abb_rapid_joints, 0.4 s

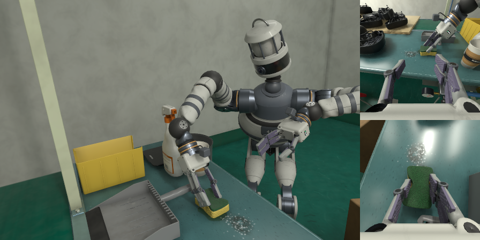R joints 156 0 -14 63 -126 56 -91, 640 -172 758, 33 48 -82, 82 -57 0, 43. L joints 148 41 70 132 30 47 90, 497 1 853, 74 -56 -37, -60 -80 0, 70. Torso joints 282. Camera 1291 -8 1230, -89 -33 -31, -32 94 -8
T_ROB_R: MoveAbsJ [156.4,-0.1,-13.9,63.5,-126.1,55.9,-91.2], vmax, fine, tool0;
T_ROB_R: g_MoveTo 43.2;
T_ROB_L: MoveAbsJ [147.8,40.5,70.3,132.2,29.5,47.5,89.6], vmax, fine, tool0;
T_ROB_L: g_MoveTo 69.9;
Set_torso [282.1];

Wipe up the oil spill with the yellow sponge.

T_ROB_R: MoveAbsJ [156.7,-4.6,-17.0,66.7,-120.7,45.9,-78.9], vmax, fine, tool0;
T_ROB_R: g_MoveTo 41.7;
T_ROB_L: MoveAbsJ [147.7,40.4,70.3,132.0,29.6,47.4,89.5], vmax, fine, tool0;
